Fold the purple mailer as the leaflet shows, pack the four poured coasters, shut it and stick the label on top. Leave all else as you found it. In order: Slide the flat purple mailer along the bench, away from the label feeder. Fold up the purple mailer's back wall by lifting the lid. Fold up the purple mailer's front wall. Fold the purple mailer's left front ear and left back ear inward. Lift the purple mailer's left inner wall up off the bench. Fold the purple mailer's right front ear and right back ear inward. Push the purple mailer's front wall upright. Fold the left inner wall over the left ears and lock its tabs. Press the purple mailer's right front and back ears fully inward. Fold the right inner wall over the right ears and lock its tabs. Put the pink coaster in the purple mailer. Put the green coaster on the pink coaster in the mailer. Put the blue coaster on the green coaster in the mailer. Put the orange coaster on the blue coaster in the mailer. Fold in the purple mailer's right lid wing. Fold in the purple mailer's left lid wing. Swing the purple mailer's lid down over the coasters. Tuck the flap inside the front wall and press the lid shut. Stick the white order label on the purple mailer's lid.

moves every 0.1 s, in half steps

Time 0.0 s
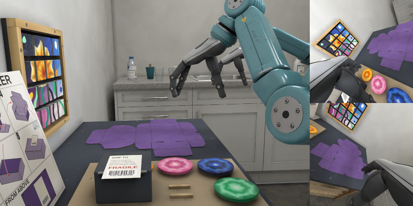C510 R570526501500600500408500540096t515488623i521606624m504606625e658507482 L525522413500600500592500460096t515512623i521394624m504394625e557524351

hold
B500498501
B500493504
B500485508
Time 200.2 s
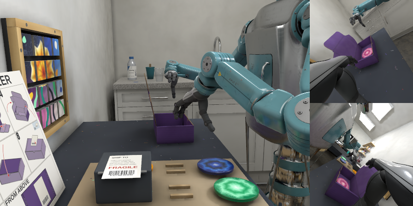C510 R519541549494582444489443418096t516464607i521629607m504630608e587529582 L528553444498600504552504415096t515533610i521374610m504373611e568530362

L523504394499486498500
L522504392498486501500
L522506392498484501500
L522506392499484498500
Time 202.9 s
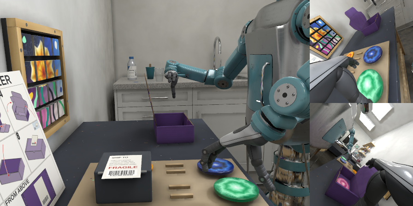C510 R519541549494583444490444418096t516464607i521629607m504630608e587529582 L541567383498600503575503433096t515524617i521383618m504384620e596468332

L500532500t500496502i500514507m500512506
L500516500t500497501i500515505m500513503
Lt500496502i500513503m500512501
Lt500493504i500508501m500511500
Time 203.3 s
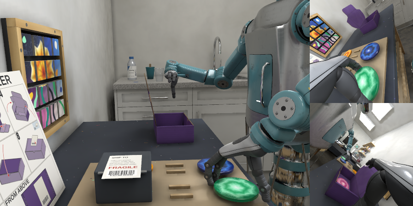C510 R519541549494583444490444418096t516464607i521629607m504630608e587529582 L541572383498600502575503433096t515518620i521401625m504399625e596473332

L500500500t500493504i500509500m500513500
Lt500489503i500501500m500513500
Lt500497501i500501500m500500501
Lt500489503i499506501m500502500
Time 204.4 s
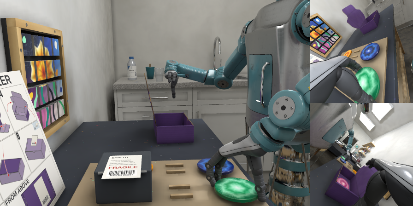C510 R519541549494583444490443418096t516464607i521629607m504630608e587529582 L541571383498600502574503433090t515510623i521406626m504405625e596473332

L499468498
L499436503
L493420528499504503500
L489426556
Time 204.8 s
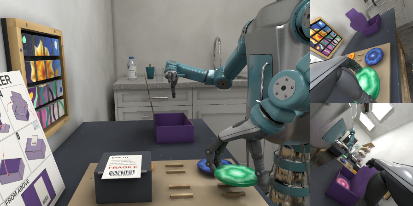C510 R519541549494583444490444418096t516464607i521629607m504630608e587529582 L541561385497600502574503433090t515511623i521406626m504405625e596463333

L482452584500506500500
L477480601502508499500
L477494610502510499500
L477496610500508500500
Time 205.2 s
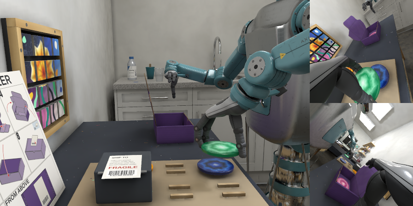C510 R519541549494583444489444418096t516464607i521629607m504630608e587529582 L536555405498600503570503429090t515511623i521406626m504405625e593480332

L477496610500508500500
L476496613501508502500e437678572
L476496613500508500500
L476496613500508500500
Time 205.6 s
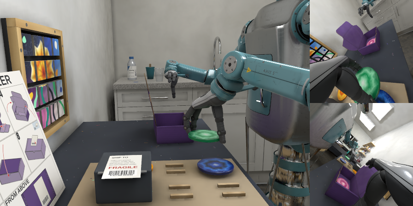C510 R519541549494583444490444418096t516464607i521629607m504630608e587529582 L531554428498600503566503425090t515511623i521406626m504405625e581518345

L477496615500508500500t499475504
L476496613501508502500
L476498613501508502500
L473500612500506500500
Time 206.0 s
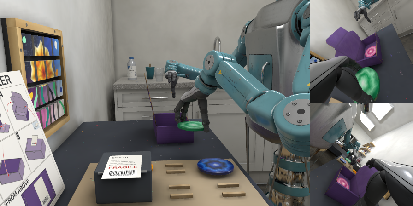C510 R519541549494583444490444418096t516464607i521629607m504630608e587529582 L526553452498600502562503421090t514511623i521407626m504406625e564533368

L473500612500506500500
L470500611501506502500
L470500611503506501500
L472502610
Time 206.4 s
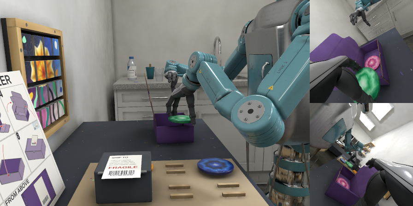C510 R519541549494583444490444418096t516464607i521629607m504630608e587529582 L520554476498600502558503419090t514511623i521407626m504406625e553535391

L472502610503504501500
L471502608501506502500
L474500596
L478500576502504499500
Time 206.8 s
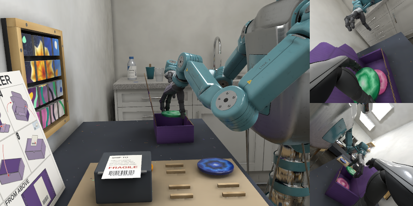C510 R519541549494583444490444418096t516464607i521629607m504630608e587529582 L515554498498600502555503417090t514511623i521407626m504406625e547532412

L487500544
hold
hold
L501500497501500502500
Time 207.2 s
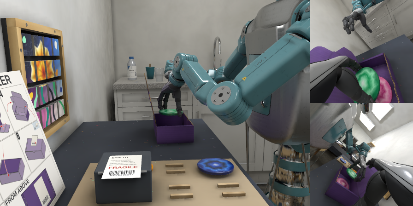C510 R519541549494583444490444418096t516464607i521629607m504630608e587529582 L513554504499600503554503416090t514511623i521407626m504406625e546531417

hold
hold
Lt501475504m500511500
hold
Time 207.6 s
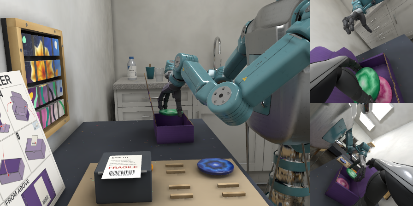C510 R519541549494583444489444418096t516464607i521629607m504630608e587529582 L513554504498600503554503416090t514511623i521407626m504406625e546531417

hold
L499500498
hold
hold
hold
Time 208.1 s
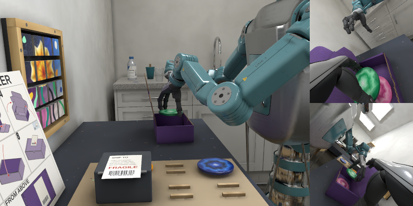C510 R519541549494583444490444418096t516464607i521629607m504630608e587529582 L513554504498600503554503416090t515511623i521406626m504406625e546531416

L499532503
L497562504
L499578503
L500574500
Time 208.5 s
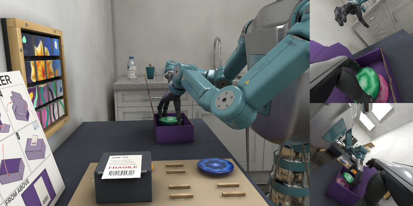C510 R519541549494583444489444418096t516464607i521629607m504630608e587529582 L513564504498600503554503416090t515511623i521406626m504406625e549534416

L502560499
L500540500
L500520500
hold
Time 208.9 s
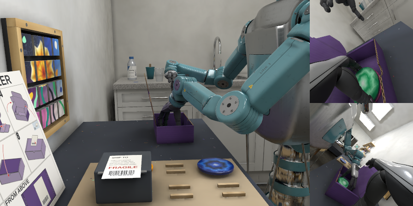C510 R519541549494583444490444418096t516464607i521629607m504630608e587529582 L513574504498600503554503416090t515511623i521407626m504406625e552537415

hold
Lt501482504i499513501m501508500
L500500500t500494502i500504501m500503500
Lt500501500i500499500m500499500
Lt500501499i500499500m500499500
Lt500501499i500498500m500498500
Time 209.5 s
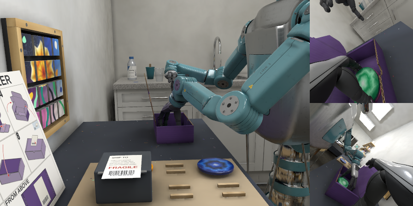C510 R519541549494583444489444418096t516464607i521629607m504630608e587529582 L513574504498600503554503416094t515514622i521405626m504404626e552537415

Lt500501499i500498500m500498500
Lt500505497i500493500m500493500
Lt500510494i500484494m500483495
Lt501516491i500480491m500481493
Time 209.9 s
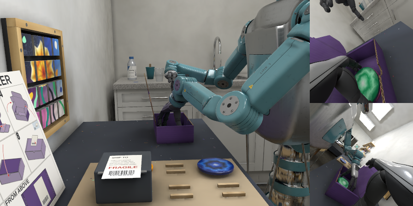C510 R519541549494583444490444418096t516464607i521629607m504630608e587529582 L513574504498600503554503416096t515521618i522393623m504392623e552537415

Lt498517488i500479487m500483490
Lt500512491i500485489m500485490
hold
Lt501501498
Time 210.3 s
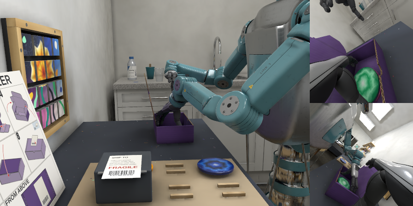C510 R519541549494583444490444418096t516464607i521629607m504630608e587529582 L513574504498600503554503416096t515535608i522375611m504375612e552537415

Lt501498501
Lt500497502
Lt500498502
L500494500
L503468501
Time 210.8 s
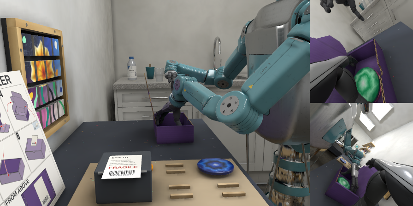C510 R519541549494583444490444418096t516464607i521629607m504630608e587529582 L513573504498600503554503416096t515533610i522374610m504374612e552537415

L504438500
L508414489e472476493
L512408474500502500500
L517436441
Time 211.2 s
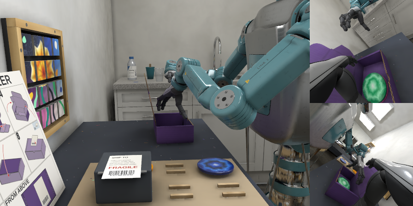C510 R519541549494582444490443418096t516464607i521629607m504630608e587529582 L515555500498600503554504416096t515533610i522374610m504374612e548533414

L521472408
L521494390499502498500
L523498390499504498500
L523500390
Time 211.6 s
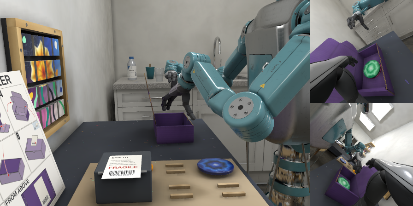C510 R519541549494582444490443418096t516464607i521629607m504630608e587529582 L520553478498600503552504415096t515533610i522374610m504374612e551535395

L523500390499502498500
L523500390499504498500
L525502389
L525502389500504500500
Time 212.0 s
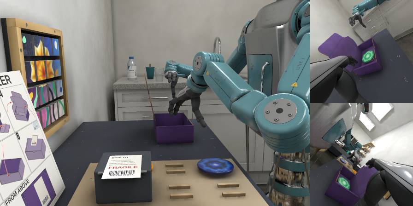C510 R519541549494582444489443418096t516464607i521629607m504630608e587529582 L525553455498600503551504414096t515533610i522374610m504374612e560532372

L528504390500506500500
L529506392499508498500
L531508392499510498500
L532508394497512499500
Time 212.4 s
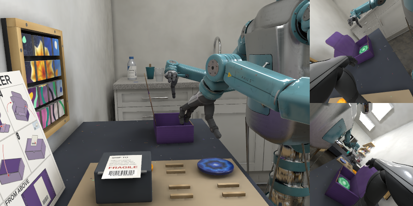C510 R519541549494582444489443418096t516464607i521629607m504630608e587529582 L531554432498600504545504411096t515533610i522374610m504374612e575521349

L533508396498512501500
L527506408500510500500
L521504426499506498500
L511504457499504498500
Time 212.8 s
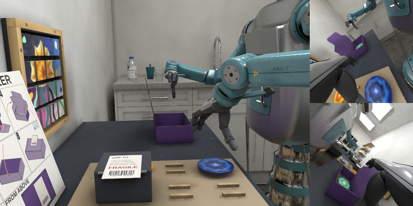C510 R519541549494582444490443418096t516464607i521629607m504630608e587529582 L536555414498600503539504408096t515533610i522374610m504374612e588499335

L504502485
hold
hold
L499528498t500494505i500504504m500506505
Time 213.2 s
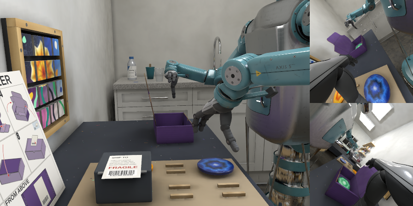C510 R519541549494583444490444418096t516464607i521629607m504630608e587529582 L536556414498600503538504408096t515533610i522374610m504374612e589497334

L498556496t500490508i500509508m500511509
L499568498t500489508i500511509m500512509
L500564500t500492505i500513509m500513508
L500552500t500495502i500514507m500514505
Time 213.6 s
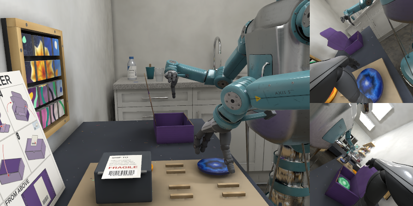C510 R519541549494583444490444418096t516464607i521629607m504630608e587529582 L536569413499600503538504408096t515521619i522387621m504389623e590504336

L502536499t500497501i500515505m500513503
L500518500t500496502i500514503m500511502
L500506500t500493504i500508502m500510501
Lt500492504i500509501m500513501
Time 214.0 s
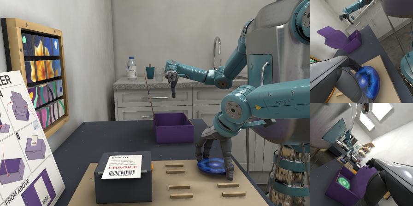C510 R519541549494583444490444418096t516464607i521629607m504630608e587529582 L536572414498600504538504408096t515516621i521403625m504400625e590506337

Lt500489503i500512500m500513500
Lt500489502i500507500m500512500
Lt500492503i499502501m500499500
Lt501480506i499508501m500501500
